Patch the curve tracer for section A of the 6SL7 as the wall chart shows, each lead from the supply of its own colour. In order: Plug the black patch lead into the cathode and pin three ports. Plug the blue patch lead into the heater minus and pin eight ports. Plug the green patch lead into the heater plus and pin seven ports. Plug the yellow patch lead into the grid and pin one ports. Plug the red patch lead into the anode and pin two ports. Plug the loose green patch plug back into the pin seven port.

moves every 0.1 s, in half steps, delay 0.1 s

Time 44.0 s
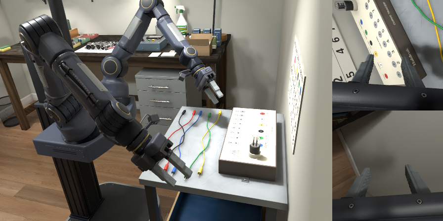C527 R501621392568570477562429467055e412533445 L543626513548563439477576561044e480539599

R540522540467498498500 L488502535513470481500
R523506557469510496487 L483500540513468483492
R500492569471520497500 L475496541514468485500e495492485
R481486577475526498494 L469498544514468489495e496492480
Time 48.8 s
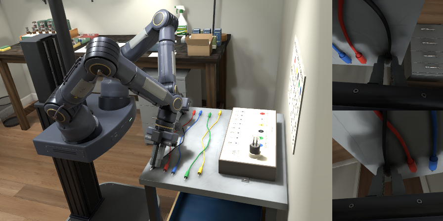C527 R476656453469583453583500444011e448552449 L508656550527574561409500541011e493554567

hold
hold
hold
R498476500505502493500 L498476500490496500500
R498452500511506484500 L498452502480494502500
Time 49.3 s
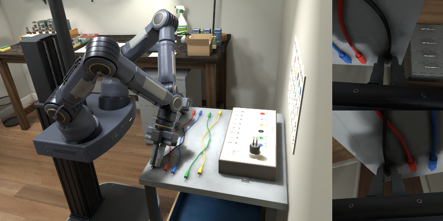C527 R476656453469583453583500444011e448552449 L507655550527574561409500541011e493554567

R498444498518508478500 L499444506472492503500
R499446496522510476500 L503448506468490502500
R509448494522510474500 L513450502466490502500
R519452492522510474500 L520452500466490504500
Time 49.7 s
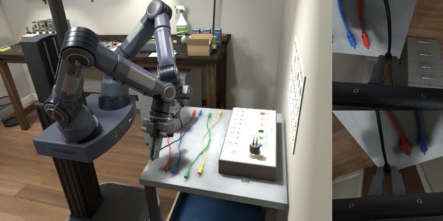C527 R476644452482593467578494438011e429540445 L508644551522587545406507534011e484541586

R532456496522510474500 L531454494464490504500
R543460500522510474500 L538460487466490502500
R553462502522510474500 L547464481466490502500
R561464501522510474500 L553466478466490502500
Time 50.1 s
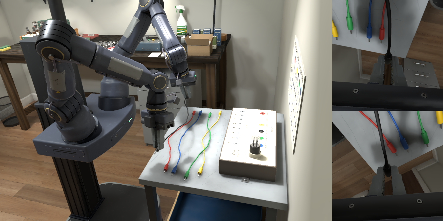C527 R483635452497598482573489432011e420537444 L514635549517595525404511525011e478538596

R570468506522510474500 L559468477466490502500
R577472508522510474500 L560472473466490504500
R590476514522510474500 L557476465466490504500
R599482519522510474500 L547480459466490502500
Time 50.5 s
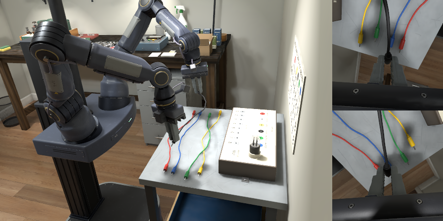C527 R498628452516599497565487425011e418538441 L527628543513599501402513514011e478540602

R602486522520510474500 L539486456468490502500
R604488526520508476500 L536488455470492501500
R601494528518508476500 L532494453472492501500
R601498530518508476500 L530498452472492501500
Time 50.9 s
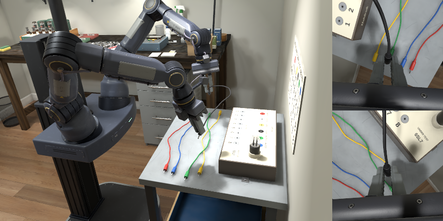C527 R521625456534593510557488419011e428545438 L537625533511597478401512504011e483544605

R602498534518508476500 L531500448472492501500
R603498538518510476500 L537500445470490503500e539544503
R601500541520510474500 L540498442468490504500e547560510
R595500542520510474500 L543498443466490502500e545564510
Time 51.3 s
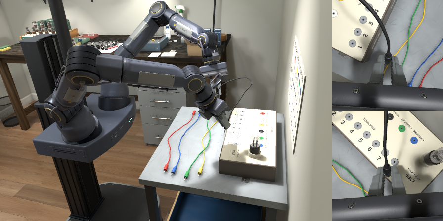C527 R547625464553582521548491413011e443557437 L546625520511589456401509494011e492555606

R587498541521510472500e547556500 L545498443465490500500e545572510
R576498537521510472500e540558495 L543500447466490502500e542576509
R565504531521510472500 L541504456466490502500e536578510
R554510529520510474500 L538508463468490502500e532580508
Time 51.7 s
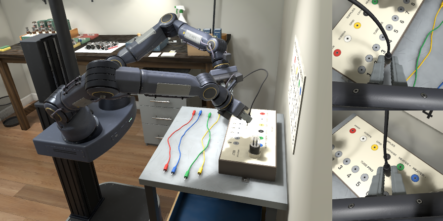C527 R564625471568568527541496409011e450565437 L555625509513577438401505485011e499567607

R543520525513506483500 L533520470478494502500e528566495
R536530520507502493500 L526530477490498500500
R521536513 L516534485
R505532507500500498500 L505532495
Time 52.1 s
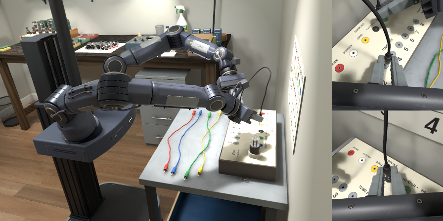C527 R575630476577556530536500407011e457575438 L562630502515566426402500480011e505580606

R497516505 L498516498
L496504501
hold
hold
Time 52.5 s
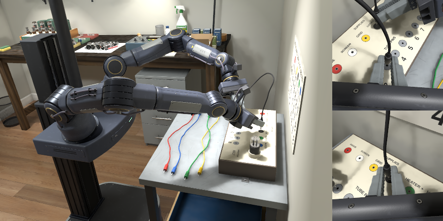C527 R576634477578555530536500407011e458577439 L563634501515566426402501480011e506583606

hold
hold
hold
R498502498 L496502501
R497506496502500500500 L496508499498500500500
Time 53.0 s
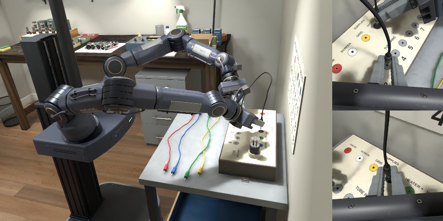C527 R576634477578556530536500407011e458577439 L563634501515566426402501480011e506583606

R499512496 L498516498
R498516498 L498518500
R496512501 L498512500
hold
